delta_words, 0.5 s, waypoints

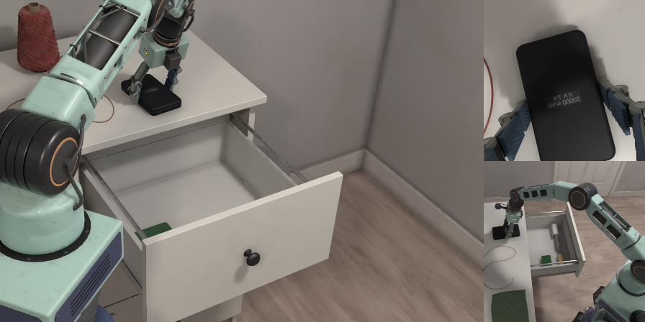R -156 980 1611, -21 94 27, 79 0 61, 86. Camera 1251, 4 59 81, 100 -6 0

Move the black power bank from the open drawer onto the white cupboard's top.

R right 1 down 3 near 1 tipaway 0 open 22
